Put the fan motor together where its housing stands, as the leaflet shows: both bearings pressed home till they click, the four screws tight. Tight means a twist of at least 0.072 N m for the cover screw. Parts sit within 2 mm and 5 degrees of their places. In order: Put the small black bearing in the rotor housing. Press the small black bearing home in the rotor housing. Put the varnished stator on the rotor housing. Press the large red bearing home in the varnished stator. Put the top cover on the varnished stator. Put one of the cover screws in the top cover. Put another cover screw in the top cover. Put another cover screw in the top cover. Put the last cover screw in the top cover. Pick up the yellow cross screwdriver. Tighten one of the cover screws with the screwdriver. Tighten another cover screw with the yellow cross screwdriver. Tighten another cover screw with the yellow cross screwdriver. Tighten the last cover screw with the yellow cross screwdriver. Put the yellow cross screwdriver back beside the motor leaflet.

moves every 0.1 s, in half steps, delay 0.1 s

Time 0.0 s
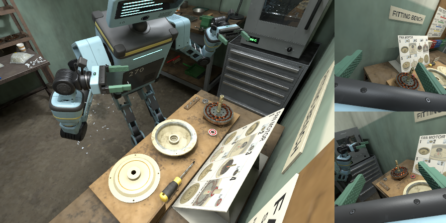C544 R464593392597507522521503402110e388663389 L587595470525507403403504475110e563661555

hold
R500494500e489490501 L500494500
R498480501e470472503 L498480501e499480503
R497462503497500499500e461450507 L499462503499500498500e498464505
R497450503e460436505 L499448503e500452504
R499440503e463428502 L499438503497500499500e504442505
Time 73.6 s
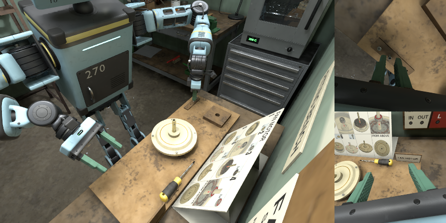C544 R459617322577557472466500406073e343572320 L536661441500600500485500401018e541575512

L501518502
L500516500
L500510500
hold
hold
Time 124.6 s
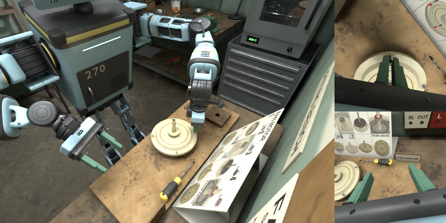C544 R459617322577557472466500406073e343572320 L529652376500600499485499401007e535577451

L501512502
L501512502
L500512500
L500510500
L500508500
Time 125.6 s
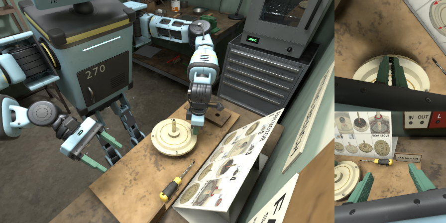C544 R459617322577557472466500406073e343572320 L529656376500600500485500401007e535579451

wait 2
R506504499503506501473 L499500498500500500514
R513510500507514501500 L499498498500500500511
R527520501517526503500 L500490500
R535530499524538504500 L503480505
R542536500528544507500 L507480530500506500500
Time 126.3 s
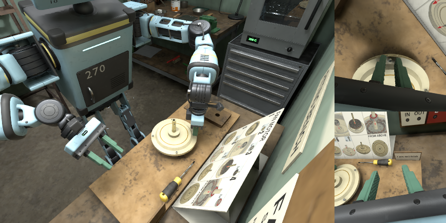C544 R461620321573560468456506410046e349571318 L529655376500600500485500401018e535579451

R547540502530548508500e613488483 L511486557500514500500
R548540504530552508500e614490489 L514498582500520500500
R546540505530552508500e607500497 L517508594500522500500
R546540505530550508500e601508504 L517510598501522502500
R546540505530550508500e595512509 L514510597501524502500
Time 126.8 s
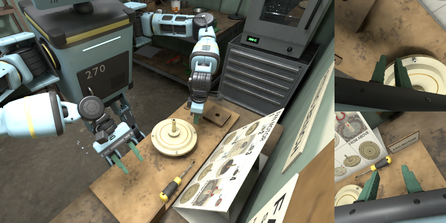C544 R474630322551576459421522443046e378570314 L532653393500600499472499404018e541576466

R545540506530552508500e590516513 L515512599502524499500
R545540508529550506500e583518517 L517512598502524499500
R546540509530550508500 L518512600501524502500
R546538509530550508500 L517510598500522500500
R546538509532550507500 L517512598500522500500
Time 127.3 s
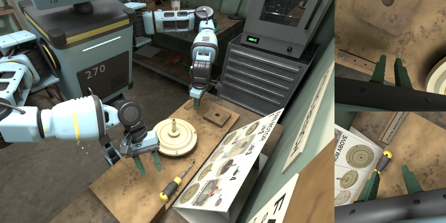C544 R486641324525590465403524493046e402575319 L536656419500600500451500413018e544576492

R546540509532550507500 L514512597501524502500
R547540511529550506500 L514510586500522500500
R548538513529550506500 L512510574502518499500
R547536511528548507500 L507514549502510499500
R541530507525542506500 L505518524500504500500
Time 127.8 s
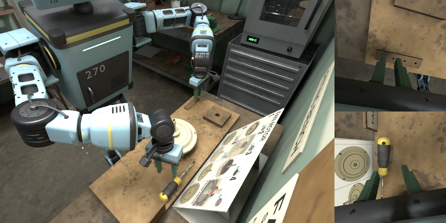C544 R499652327506599486411512543046e421584328 L540659444500600500435500424018e539579517

R531522505518530505500 L503512507
R519514502510518502500 L501504502
R507506501504508500500 Le502492495
hold
hold
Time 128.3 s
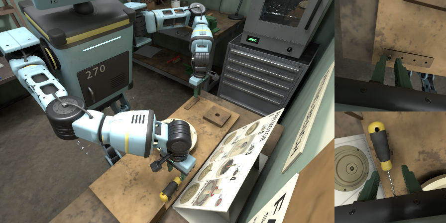C544 R506657328500600500424500565046e431590337 L540661447500600500433500425018e538579519

hold
L501508502
L501516502
L500518500
L500516500
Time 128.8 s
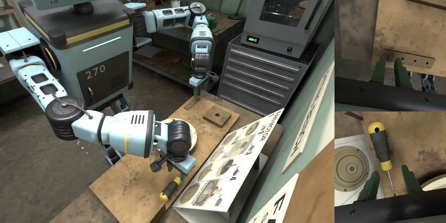C544 R506657328500600500424500565046e431590337 L541663447500600500434500425018e539579519

L500510500
L500504500
hold
hold
R503506497 L500500500501502502482
R504514494 L500498500
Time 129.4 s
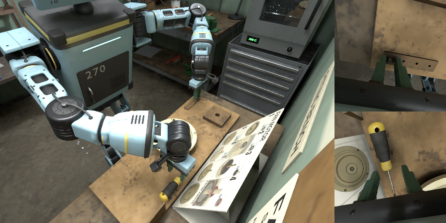C544 R506657328500600500424500565046e431590337 L541665447500600500434500425018e539580518

R503526492500502500500 L499488498500500500500
R504532489 L497478495
R502534495 L482472475500508500500
R501530497 L463470453500516500500
R501524497 L449472433500520500500
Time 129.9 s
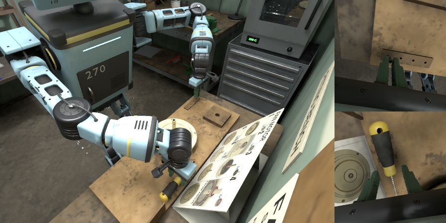C544 R507664326500600500424500565046e433594340 L539661445500600500432500427008e539579517

R500518500 L441476426500522500500e519484416
R501510502 L437480421500524500500e516482407
L439478420500522500500
L439478420500524500500
R499500498 L440478422500524500500
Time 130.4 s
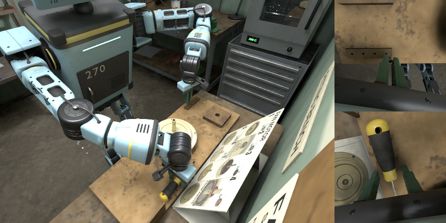C544 R507668326500600500424500565046e434596341 L524654425500600500418500443008e544575495

L439478420500524500500e493486404
R500500500 L440480422498522501500e485486406
L444482427498522501500e482490414
L452486439501518502500e482494427
L469502462500512500500
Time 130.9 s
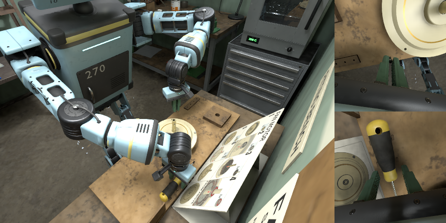C544 R507667326500600500424500565046e434596341 L508649403500600500408500462008e542572469

L487512482498506501500
L497514495
hold
L500500500
hold
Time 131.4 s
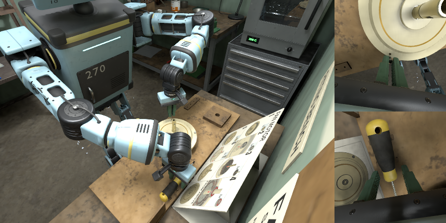C544 R507668326500600500424500565046e434596341 L503650398499600500406499467008e540573462

L500500500
L502504499
L502508499
L502510499
L502510499
L502510499
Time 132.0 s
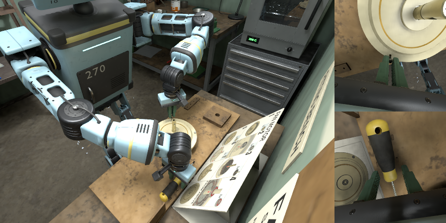C544 R507668326500600500424500565046e434596341 L504652398499600500406499467008e540574462

L500510500
L500510500
L500512500
L500512500
L500510500
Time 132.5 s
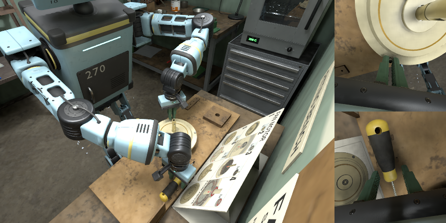C544 R507668326500600500424500565046e434596341 L504655397499600500406499467008e540576462

L500508500
L500508500
hold
L500500500
hold
hold
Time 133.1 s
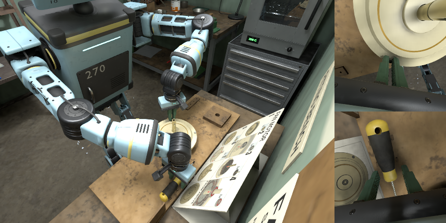C544 R507668326500600500424500565046e434596341 L504656397499600500406499467008e540577462

hold
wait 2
R500500500500500500460 L500500500500500500538
R500500500500500500460
R500500500500500500460
R500500500500500500471
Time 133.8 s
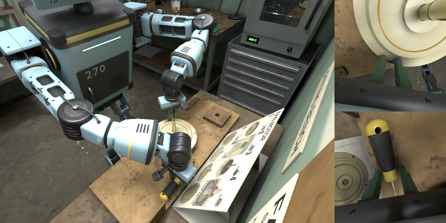C544 R507668326500600500424500565029e434596341 L504656397499600500406499467026e540577462

hold
hold
hold
R500490500 L500490500
R500474500 L499476498499502498500
R498446501497492499500 L501454493492514497500
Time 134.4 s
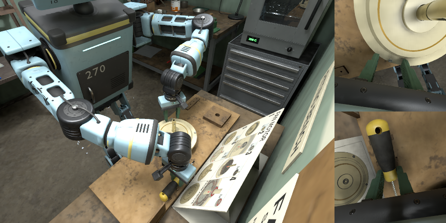C544 R507666326500600500424500566027e434595341 L504654397499600500406499467046e540576462

R496426506492482497500 L502438486483528497500
R495422509484468494500 L503426479476540496500
R493436514479454492500 L502424475472548497500
R492452517478446490500 L503422472470552496500
R492460517476446491500 L503422472470550496500e506474541
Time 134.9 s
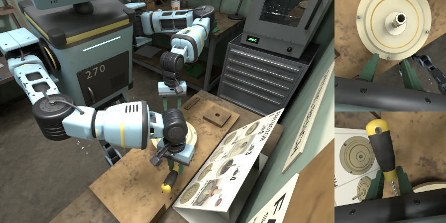C544 R506649329507599488410512541027e427585333 L505636392500598481400500500046e541569468

R492468517476446491500 L503422472470550496500
R495472518476446491500 L501422473469552495500
R495474518476446491500 L499422474469552495500
R494476520476446491500 L501420473469550495500
R494476520476446491500 L501420473470550496500
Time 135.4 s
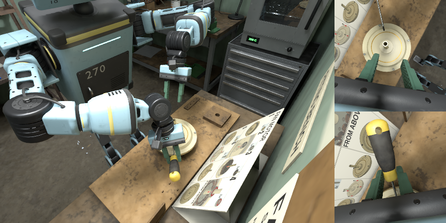C544 R504641333526593474404524488027e418578326 L505615385489589456411511545046e542565479

R494476520476446491500 L497422475470552496500
R495476522478446490500e466480485 L498426477471548496500
R495476522478446490500e466480485 L500434480474542497500
R495476522476446491500e465484486 L500450485481532498500
R494476525475446489500e465488486 L500468491488522497500
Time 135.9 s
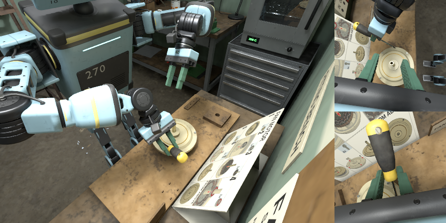C544 R502634340549583473426523437027e409573322 L505595379470577443438530573046e543566483

R494474525475446489500e464486488 L498482496493512499500
R492478526476444491500e464488488 L499496498
R494474525476446491500e465486490
R492480526476446491500e465488492
R493476528476446491500e466484494
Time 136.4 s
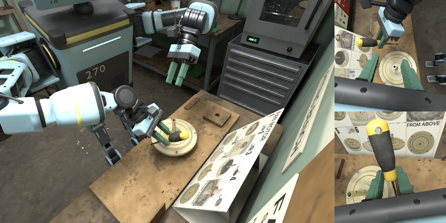C544 R500628347567572485469510405027e400569318 L505592378466574442444533576046e543567483

R491478528476446491500e469482495
R491478528476446491500e469478495
R491478528476446491500e472472497
R488476527476446491500e478460504
R487478528476444491500e485450509
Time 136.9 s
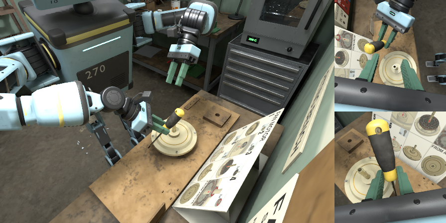C544 R498621354576564507519487403027e392564317 L505592378466574442444533576046e543567483

R489480525479452492500e492448512
R490486522482460495500e501444517
R491488519485466496500e505444520
R493488514487472495500e507450521
R496494506492482497500e507468515
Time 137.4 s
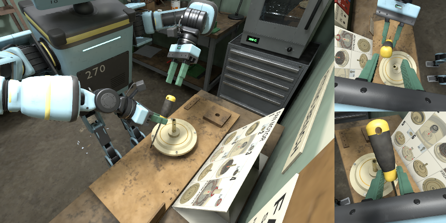C544 R495617360575562525553469421027e390550321 L505592378466574442444533576046e543567483

R499498503
L500500500
hold
L500500500500500500510
L497506495
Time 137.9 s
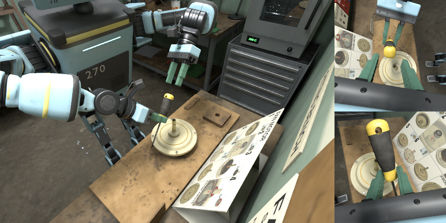C544 R495616361574561528556466425027e391546322 L505592378466574442444533576046e543567483

L493516485
L485530472
L478542462e497506464
L477548460
L477548460
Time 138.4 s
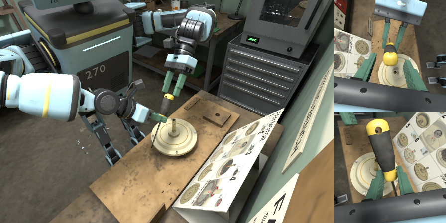C544 R495616361574561528556467424027e391546322 L501599372466575443444533576056e543569477

L479546464
L481540469
L487532477
L490522483
L493512490
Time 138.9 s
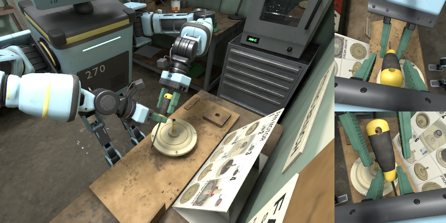C544 R495616361574561528556467424027e391546322 L497610363466575442444533576056e541573468

hold
hold
L501500502499500498460
L501500502499500498460
L500498500500500500460
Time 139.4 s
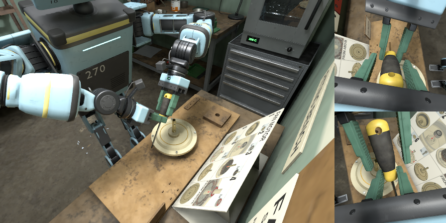C544 R495616361574561528556467424027e391546322 L496611363467575442444534576048e541573467

L500500500501500502460
hold
hold
hold
hold
R500500500499500498520 L498494501514472520500
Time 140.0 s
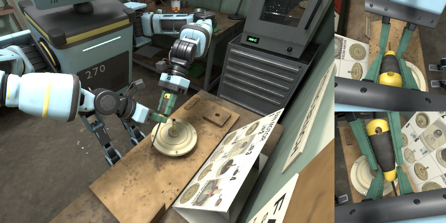C544 R495616361574562528556467424027e391546322 L496611363466575442444533576033e541574467

R498498501 L497492503530444537500
R491492495 L493488508542430542500e491462486
R480484490e477484502 L487490510544428537500e487452482
R461470483e446494494 L484490514547426531500e483448473
R443460476501500502500e415520482 L482496517550424527500e478448466
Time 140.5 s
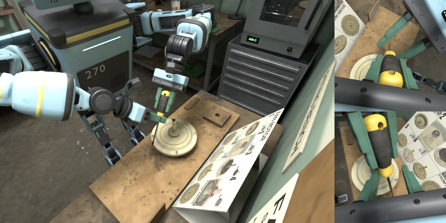C544 R492614360574561528556466424047e388545322 L494609365472582450408492538032e539567464

R428458463501498502500 L479500516551422520500e471446461
R423460452 L476500515549420515500e464444455
R423474443 L475510518548418509500
R425484438 L477518517546414505500
R429488438 L478518515540412501500
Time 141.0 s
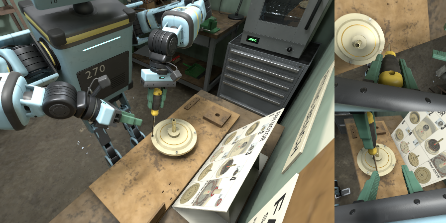C544 R473604347574561528556466424047e361555319 L488610369486596475412477458032e531553453

R438492443 L478522515535412499500
R456494458 L481524511529412495500e454470457
R476496476 L486522509522410494500e456474461
R490500489 L490518507514410496500e463476473
R498500496 L494514505508418498500
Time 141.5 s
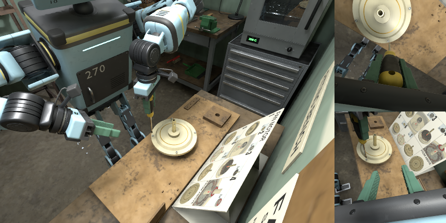C544 R460602336574561528556466425047e343565321 L483616372499600497474497403032e519544441

R500500500 L497506503504448500500
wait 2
L500500500500500500500
hold
L500500500500502500500
L503504497500510500500
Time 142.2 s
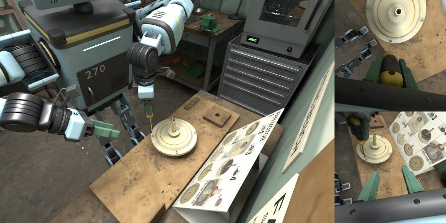C544 R460602336574561528556466425047e343565321 L482617373500600500505500400032e516542439

L505506496500518500500
L505508496500524500500
L505506496500526500500
L501504497500518500500
L499506498
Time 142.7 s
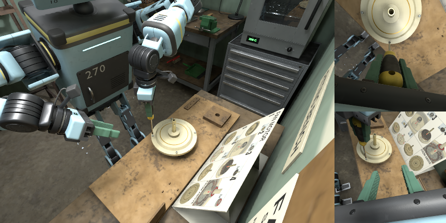C544 R460602336574561528556466425047e343565321 L483619372500600500489500401032e517544438

L498508501
L498510501
L498508501
L496508500
L496506500
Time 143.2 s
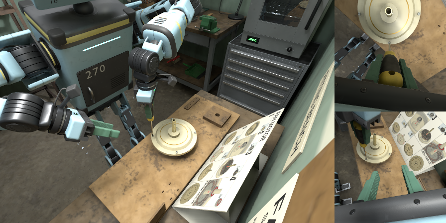C544 R460602336574561528556466425047e343565321 L483621372500600500486500401032e517546437

L500500500
hold
hold
hold
hold
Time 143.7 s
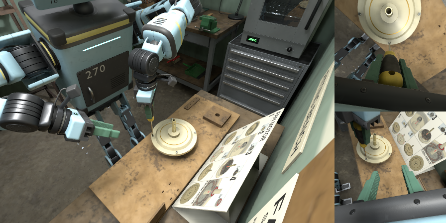C544 R460602336574561528556466425047e343565321 L483622372500600500486500401032e517546437

hold
L497504499
L497510499500510500500
L497510499500550500500
L497508499501594502500
L497508499501616502500
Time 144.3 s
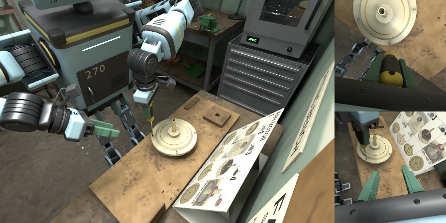C544 R460602336574561528556466425047e343565321 L482622371501600500462500408032e517547437

L496508500501620502500
L496508500501622502500
L498508501501622502500e512524501
L498508501501622502500e512524501
L498508501501620502500e512524501
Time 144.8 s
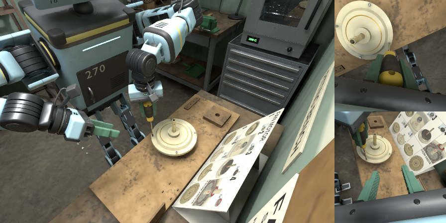C544 R460602336574561528556466425047e343565321 L481622372501600500400501494032e520553436

L498508501501622502500e512526503
L499508503499614503500e510524502
L501508502498572501500
hold
L501508497500506500500
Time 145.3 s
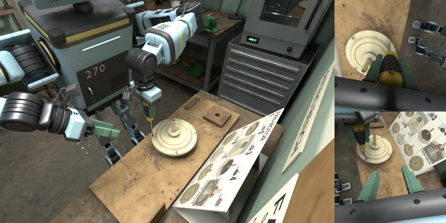C544 R460602336574561528556466425047e343565321 L481622372500600500431501572032e522558437

hold
hold
L500508500498500501500
L500508500498518501500
L501508502498562501500
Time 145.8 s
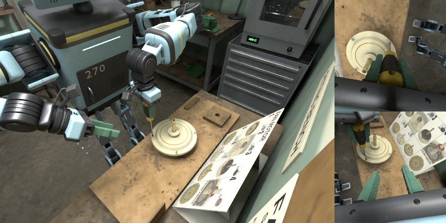C544 R460602336574561528556466425047e343565321 L481622372501600500433500574032e522558436

L503508503500598500500
L503508503500614500500
L503508501500616500500
L504508500500616500500e505514502
L504508498500616500500e505512502
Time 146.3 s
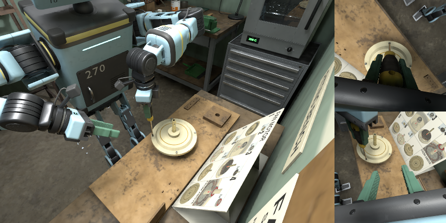C544 R460602336574561528556466425047e343565321 L481622373500600500519500598032e524562437

L504508498498616501500e504514500
L504508498498616501500
L504506498498618501500
L503506497500598500500
L501506497500554500500
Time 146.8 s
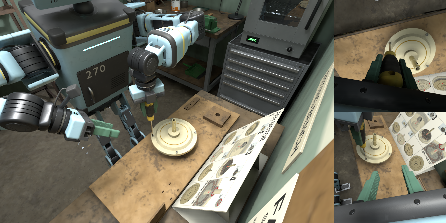C544 R460602336574561528556466425047e343565321 L482622373500600500595500532032e525565437

hold
hold
L500496500498494501500
L501486502498482501500
L500484500498444501500
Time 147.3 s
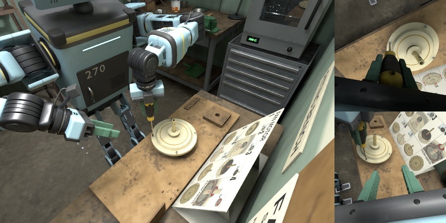C544 R460602336574561528556466425047e343565321 L482621373500600500598500521032e525566437

L498492501498408501500
L496500502500390500500e496482500
L498502501500388500500
L499500498500388500500
L497500499498388501500
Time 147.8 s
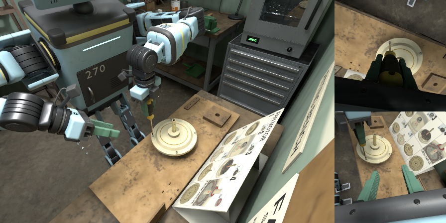C544 R460602336574561528556466425047e343565321 L482620373500600500545500589032e524562437

L497500497498386501500e493480499
L498500496500388500500
L498500496500388500500
L499500498498386501500
L501500497498386501500e494480501
